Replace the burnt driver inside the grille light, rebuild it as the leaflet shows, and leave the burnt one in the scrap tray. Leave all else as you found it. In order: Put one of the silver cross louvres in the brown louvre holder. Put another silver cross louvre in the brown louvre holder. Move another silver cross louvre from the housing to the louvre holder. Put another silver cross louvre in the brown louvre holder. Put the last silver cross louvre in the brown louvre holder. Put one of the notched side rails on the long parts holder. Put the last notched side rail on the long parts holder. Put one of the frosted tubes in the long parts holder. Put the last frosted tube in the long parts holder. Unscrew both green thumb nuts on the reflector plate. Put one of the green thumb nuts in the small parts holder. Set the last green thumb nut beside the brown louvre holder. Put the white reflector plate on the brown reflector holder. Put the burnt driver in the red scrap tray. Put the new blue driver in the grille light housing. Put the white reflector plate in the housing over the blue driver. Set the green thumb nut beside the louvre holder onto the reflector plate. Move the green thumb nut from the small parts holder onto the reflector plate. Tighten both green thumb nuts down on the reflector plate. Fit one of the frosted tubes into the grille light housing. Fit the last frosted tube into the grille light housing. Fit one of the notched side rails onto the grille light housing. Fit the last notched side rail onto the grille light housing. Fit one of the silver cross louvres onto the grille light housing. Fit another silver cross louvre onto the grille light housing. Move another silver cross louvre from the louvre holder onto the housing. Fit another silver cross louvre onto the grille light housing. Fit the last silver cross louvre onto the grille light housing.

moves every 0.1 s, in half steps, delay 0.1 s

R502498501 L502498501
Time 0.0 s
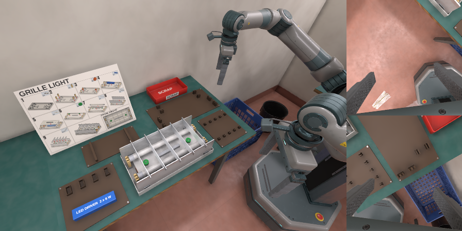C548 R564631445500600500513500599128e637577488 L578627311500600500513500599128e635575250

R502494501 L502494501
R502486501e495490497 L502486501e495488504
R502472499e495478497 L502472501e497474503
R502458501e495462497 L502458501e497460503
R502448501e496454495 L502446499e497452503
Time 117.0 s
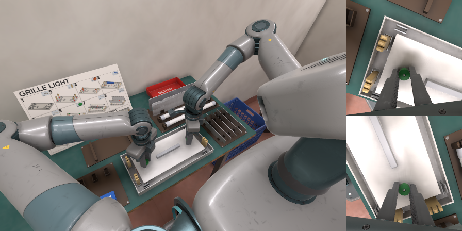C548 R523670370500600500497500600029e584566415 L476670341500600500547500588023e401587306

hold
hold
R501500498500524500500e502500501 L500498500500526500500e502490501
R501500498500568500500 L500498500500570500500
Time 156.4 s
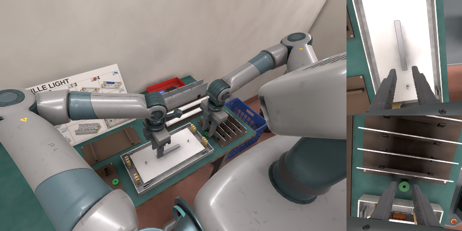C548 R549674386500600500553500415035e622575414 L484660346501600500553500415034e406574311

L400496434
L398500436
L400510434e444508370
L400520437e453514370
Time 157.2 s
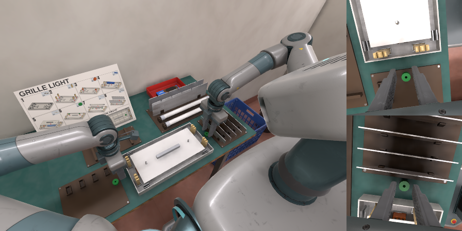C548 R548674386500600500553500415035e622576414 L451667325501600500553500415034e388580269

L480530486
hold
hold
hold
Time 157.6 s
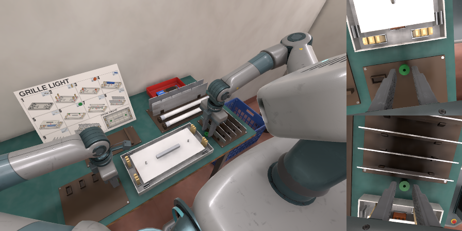C548 R548674386500600500553500415035e622575414 L447673322501600500553500415034e387582266

hold
hold
L503498499
L504498500
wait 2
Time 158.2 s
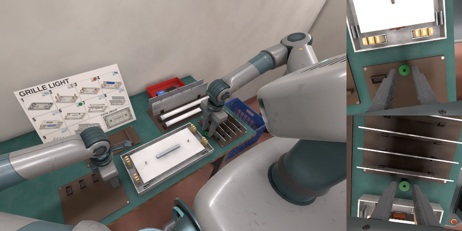C548 R548674386500600500553500415035e622576414 L447672323500600500553500415034e387582267

hold
R501506498 L503506499
R501514498 L503516499
R501524498 L503524499
R501526498 L501526498
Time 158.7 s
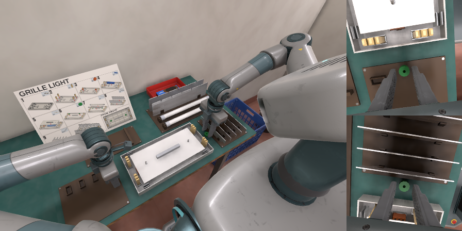C548 R549676386500600500553500415035e622577415 L447674323500600500553500415034e387584267

R501522498 L501522498
R501512498
L501504498
R501500498500500500478 L501500498502498501479
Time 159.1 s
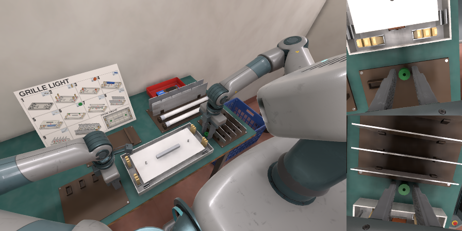C548 R549679386500600500553500415035e621579415 L447678323500600500553500415034e387586268

hold
hold
hold
hold
hold
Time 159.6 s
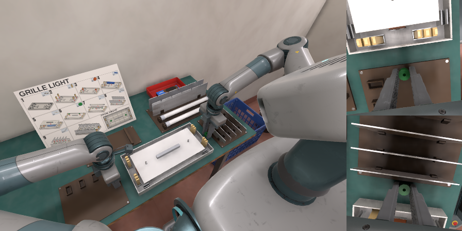C548 R549679386500600500553500415023e621579415 L447678323500600501553501415023e387586267

R501496498
R501484498 L501490498
R498470499500498500500 L503480499
R497462498500492500500 L504470500500494500500
R496460495500482500500 L508466502500484500500
R491462492500464500500e488472500 L514466508500468500500
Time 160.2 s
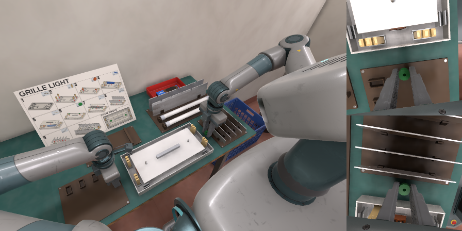C548 R548674386500600500555500417023e622576414 L448675323500600501555501417023e387584267

R485464489500446500500e478466501 L522466513498452499500
R479466485500428500500e470466503 L529466517498434499500
R476470481500416500500e461470503 L535468520500424500500
R473472479500408500500e459474504 L538470522500416500500
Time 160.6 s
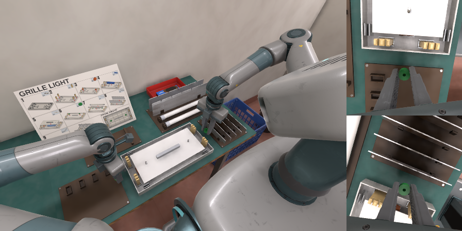C548 R545668384500600500580500440023e617570415 L452669325500600500578500438023e389581273

R473476479500406500500e459478504 L538472522500414500500
R472482481500406500500e459482504 L539478521500414500500
R472486481500406500500e459486504 L538484522500414500500
R472490481500406500500e459490504 L539490521500414500500
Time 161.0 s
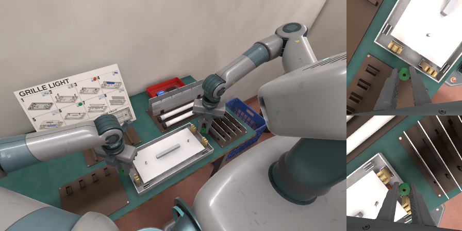C548 R540665381500600500600500493023e610566415 L458664329500600500599500485023e391580282

R472494481499406502500e460492502 L538494522500414500500
R473496479499406502500e458494501 L538496522500414500500
R473498479500406500500e455494501 L538498522501414498500
R473498479500404500500e458494501 L539500521501414498500
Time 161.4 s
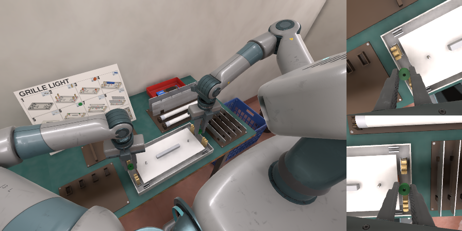C548 R535664377500600500587500549023e603565416 L465664333499600500593501536023e394581291

R472500481500404500500e458496501 L539500521501414498500e521506547
R472498481500406500500e461494500 L538500522500414500500
R472498481502406501500e461496500 L538500522500414500500
R473500479501406503500e462498498 L535500520500422500500
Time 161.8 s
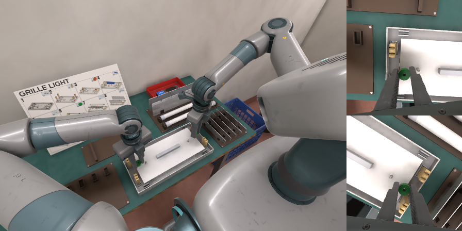C548 R530664374500600500546500589023e595564416 L471664338500600500562500578023e398582300

R473500479499406502500 L530500515501432498500
R476500481500414500500 L523498511501450498500
R477500484500426500500 L517500507500466500500
R484500488502446501500 L510500503500482500500
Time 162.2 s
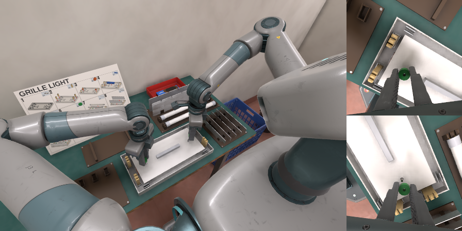C548 R525664371500600500492500600023e588563415 L476664340500600500528500596023e401583305

R489500491500464500500
R496498495500480500500 L501498498
hold
R501498498
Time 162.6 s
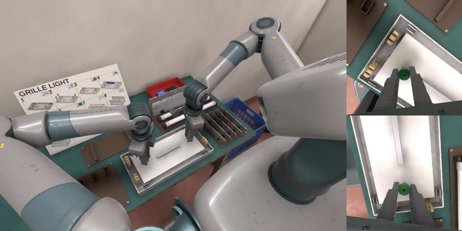C548 R523664370500600500471500596023e586564415 L477664341500600500523500597023e401583305

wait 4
R503500499
hold
hold
hold
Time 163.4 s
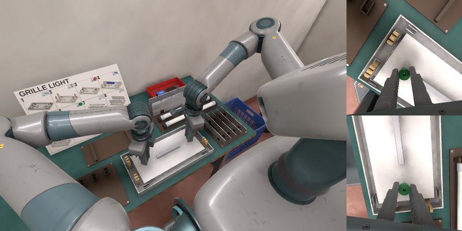C548 R523664370500600500471500596023e587564415 L477664341500600500523500597023e401583305

R501502498 L500504500501498503500
R503506499 L498508499
R503512499e499506502 L500514500
R501516498e496508502 L501516498
R501514498 L501514498
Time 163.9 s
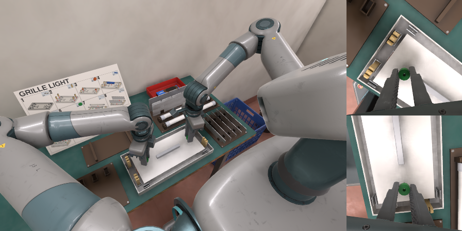C548 R523666370500600500471500596023e586565415 L476666341499600500522500598023e402585306

R501512498 L501510498
L501506498
hold
hold
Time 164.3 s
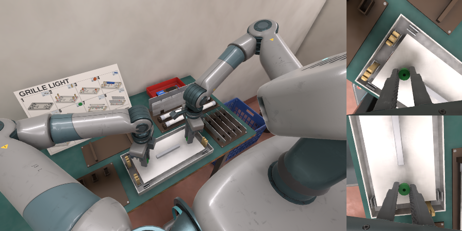C548 R523668370500600500471500596023e586566416 L476668341499600500522500598023e402586306

hold
R501504498 L501504498
R501508498 L501508498
R501512498 L501510498
R501508498500506500500 L503508499500508500500
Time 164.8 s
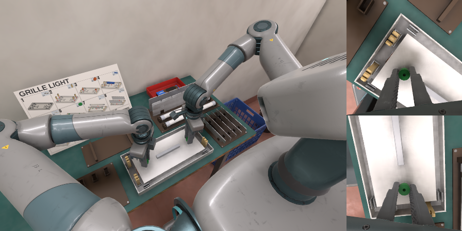C548 R523669370500600500471500596023e585567416 L476669341499600500522500598023e402587306

R501504498502546501500 L503506499500546500500
R501500498502590501500e505512503 L502502501500590500500
R501500498502622501500e505510503 L502502501500622500500e501482503
R501500498500632500500 L503502499500634500500
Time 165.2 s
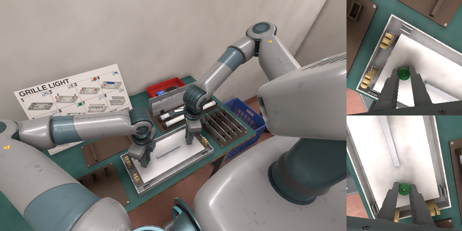C548 R523670370500600500504500600023e586569416 L476670341499600500552500585023e402586306

R501500498500636500500 L503502499500636500500
R501500498500636500500 L503502499500638500500
R501500498500636500500e505518503 L503502499500638500500e502482504
R501500498500636500500 L503502499500638500500
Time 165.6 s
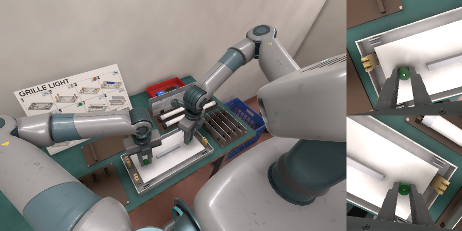C548 R523670370500600500576500565023e587572417 L477670341500600500598500519023e402583307

R501500498500636500500 L503502499500638500500
R501500498500636500500e503518502 L503502499500638500500
R501500498500636500500 L501502498500638500500
R501500498500636500500e502514501 L501502498500636500500e504480505
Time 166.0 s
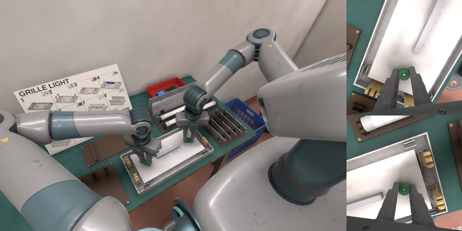C548 R523670370500600500599500488023e588575417 L477670341500600500580500440023e403579307

R501500498500636500500 L501502498500636500500
R501500498500636500500 L501502498500636500500
R501500498500636500500e502516501 L501502498500638500500
R501500498500636500500 L501502498500638500500
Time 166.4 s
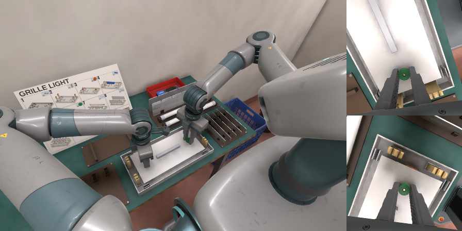C548 R523670370500600500558500419023e589578417 L477670341501600500511500401023e403576308

R501500498500636500500 L501502498500638500500
R501500498500638500500e506520501 L501502498500638500500e506484506
R501500498500638500500 L501502498500638500500
R501500498500636500500e508518502 L501502498500638500500
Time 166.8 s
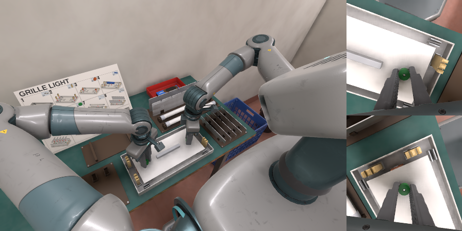C548 R523670370500600500479500402023e590581418 L477670341501600500433500425023e404573309

R501500498500636500500 L501502498500636500500e506482506
R501500498500634500500 L500502500500634500500
R501500498499626502500 L500502500500626500500
R501500498499610502500e507516500 L500502500500610500500
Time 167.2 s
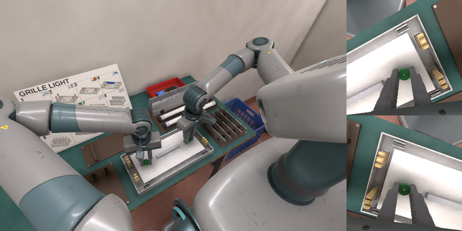C548 R523670370500600500414500449023e590584418 L477670341500600499400500498023e405570309

R501500498500572500500 L500500500500574500500
R501500498500536500500
L501500498500512500500
hold
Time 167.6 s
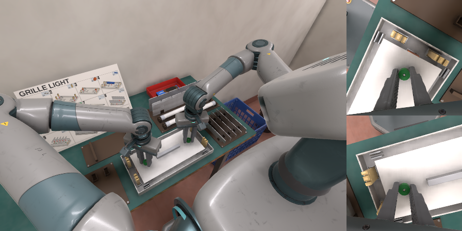C548 R523670370500600500401500487023e591584418 L477670341500600499408500538023e406569310

hold
R501500498499500502512 L501502498500500500512
hold
hold
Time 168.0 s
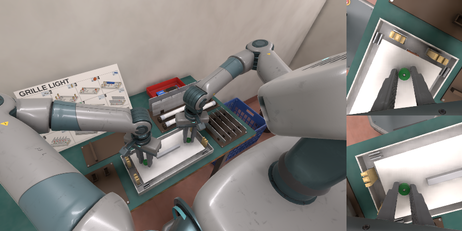C548 R523670370500600500401500488035e591585418 L477671341500600499408500539035e406569310

R501498498500498500500
R501498498500492500500 L501498498500492500500
R501498498500454500500 L501498498500454500500
R501500498500410500500e496486500 L500498500500410500500
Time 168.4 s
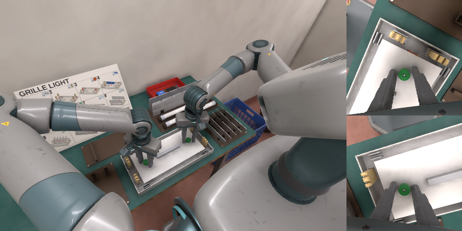C548 R523670370500600500401500485035e591585418 L477671341500600499407500536035e405569310

R501500498500378500500 L500498500500378500500
R499498497500366500500 L501498498500368500500e494514494
R501498498500364500500 L503498499502364501500
R501498498502364501500e496484500 L501498498502364501500
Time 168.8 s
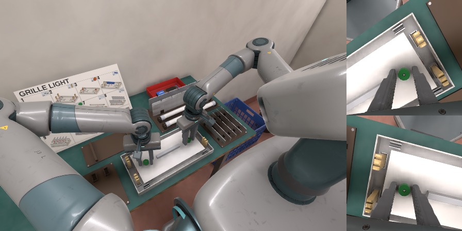C548 R523670370500600500435500424035e590582418 L477670341501600499406500466035e404572309

R501498498500364500500 L501500498500364500500
R501498498500364500500e496484500 L501500498500364500500
R500498500500364500500 L503500499500364500500
R501498498500364500500e498484499 L500498500500364500500e497514498
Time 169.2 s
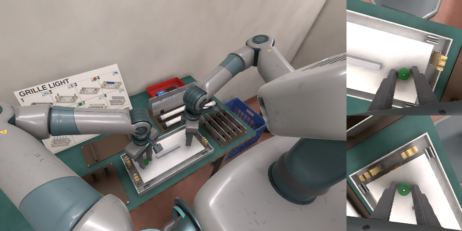C548 R523670370501600500513500401035e589579417 L477671341501600500462500408035e403575308

R501500498499364502500e497480498 L503498499500364500500
R501500498500364500500 L501498498500364500500
R501498498500364500500 L501498498500364500500
R501498498500364500500e492482498 L501498498500364500500
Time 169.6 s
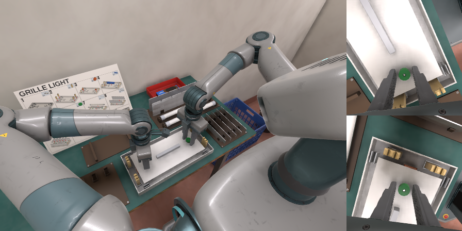C548 R523671370500600500582500442035e588576417 L477670341500600501542500409035e403578307

R501498498500364500500 L501500498500364500500
R501498498500364500500 L501500498500364500500e500514500
R501498498500364500500 L500500500500364500500
R501498498500364500500e495486497 L501498498500364500500
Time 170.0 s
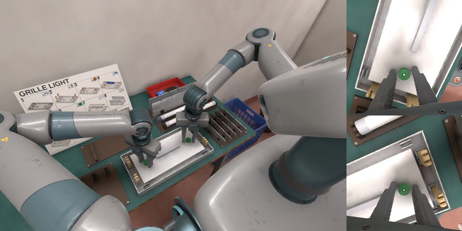C548 R523670370500600500598500522035e587573417 L477671341500600501595500470035e402581307

R501498498500364500500 L501498498500364500500
R501498498500364500500e490484497 L501498498500364500500
R501498498500364500500 L501498498500364500500
R501500498500368500500 L501498498500368500500
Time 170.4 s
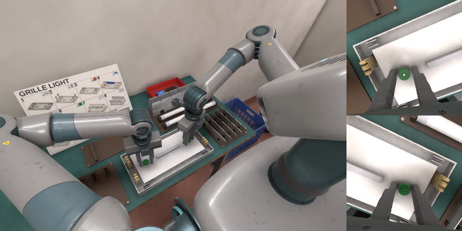C548 R523670370500600500550500587035e586570416 L477670341499600500587500550035e402585306

R501500498500394500500e495490497 L501500498500394500500
R501498498500426500500 L501500498500426500500e498512496
R501498498502460501500 L501498498500460500500
hold
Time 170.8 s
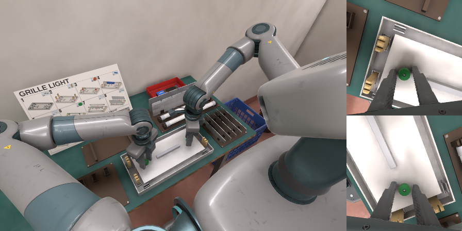C548 R523670370500600500492500600035e585568416 L477671341500600500543501590035e402587306

L503500499
R500498500500500500478 L503500499500500500478
R500498500
L501498498
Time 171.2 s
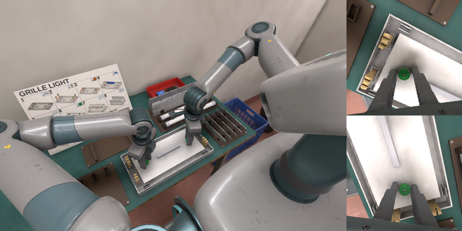C548 R523671370500600500488500599023e585568416 L477671341499600499539501592024e402587306

hold
R501498498500508500500 L500498500500506500500
R501498498500546500500 L500498500500546500500
R501498498500590500500 L502498501503590499500e501486503
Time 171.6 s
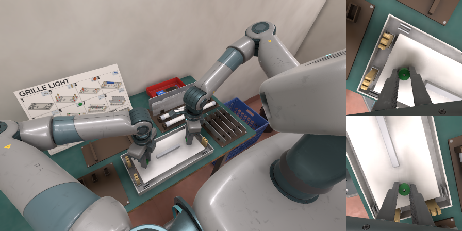C548 R523671370500600500496500600023e585568416 L477671341500600499546501589023e402587306

R501498498500620500500e508516502 L502498501501622498500
R501498498500632500500 L502498501500634500500
R501498498500636500500e503514502 L502498501501636498500
R501498498500636500500 L503498499501638498500
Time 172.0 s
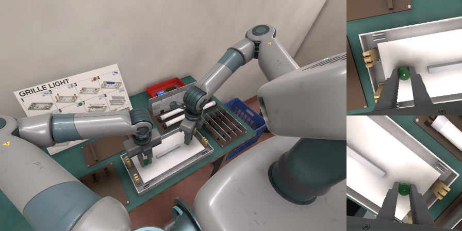C548 R523671370500600500566500575023e586571416 L477671341500600500595501533023e402584307

R501498498500636500500e503514502 L501498498501638498500
R501498498500636500500 L501498498501638498500
R501498498500636500500 L503498499501636498500e502478501
R501498498500636500500e510520503 L503498499500636500500
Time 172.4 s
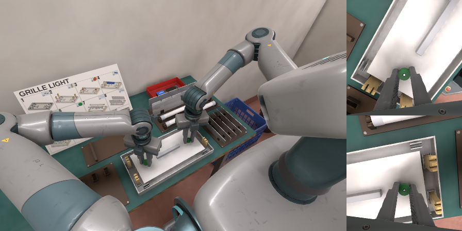C548 R523671370500600500600500502023e587574417 L477671341500600500588500452023e403580307

R501498498500636500500 L503498499500636500500
R501498498500636500500e508516502 L503498499500636500500
R501498498500638500500 L503498499500636500500
R501498498500638500500e506514501 L501498498500636500500e504482505
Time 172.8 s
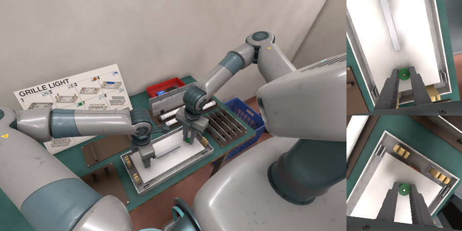C548 R523671370500600500569500428023e588577417 L477671341500600500524500403023e403577308

R501498498500636500500 L501498498500636500500
R501498498500636500500e508516502 L501498498500636500500
R501498498500636500500 L501498498500636500500e506480506
R501498498500636500500 L501498498500638500500
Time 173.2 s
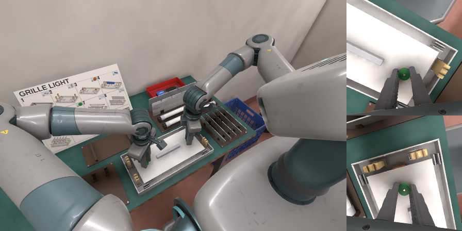C548 R523671370500600500493500400023e589580417 L477671341500600500444500417023e404574309

R501498498500636500500 L501498498500638500500
R501498498500636500500e506520501 L501498498500636500500e502492501
R501498498500636500500 L501498498500636500500e505486503
R501498498500634500500 L501498498500634500500
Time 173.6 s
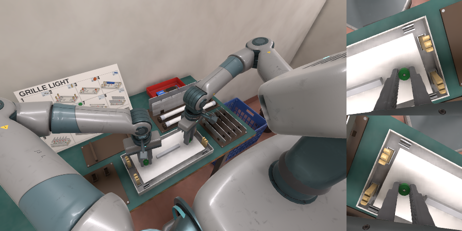C548 R523671370500600500422500438023e590583418 L477671341500600500401500485023e405571309

R501498498500626500500 L501498498500626500500
R501498498500610500500e506518501 L501498498500610500500
R501498498500572500500 L501498498500572500500
R501498498500536500500 L501498498500536500500
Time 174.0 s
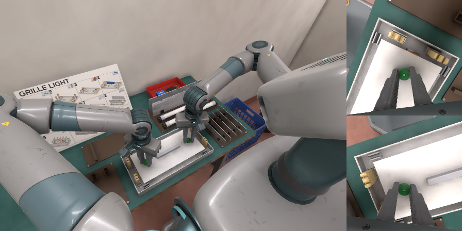C548 R523671370500600500400500500023e591586418 L477671341500600500413500550023e406569310

hold
hold
hold
R501498498500500500512 L501498498500500500512
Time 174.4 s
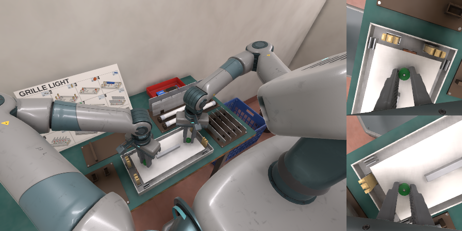C548 R523671370500600500400500505023e591586418 L477671341500600500416500554023e406569310

hold
hold
hold
R501498498500492500500 L502498501500492500500
R501498498500454500500 L502498501500454500500
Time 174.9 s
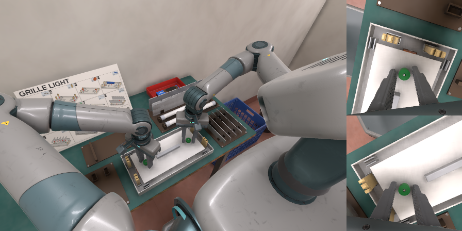C548 R523671370500600500400500505035e591586418 L477671341500600500416500554035e406569310

R501498498500410500500e498486499 L501498498500410500500e500508500
R501498498500378500500 L501498498500378500500
R501498498500368500500e496480500 L499500497500368500500
R501500498500364500500 L501500498500364500500
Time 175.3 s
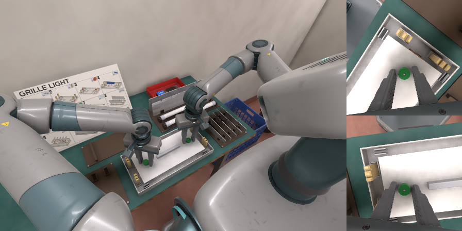C548 R523671370500600500412500453035e590583418 L477670341500600500400500504035e405570309

R501498498500364500500e496482500 L501500498500364500500
R501498498500364500500 L501496498500364500500
R501498498500364500500e494480499 L501498498500364500500e497514498
R499500497499364502500 L501500498500364500500
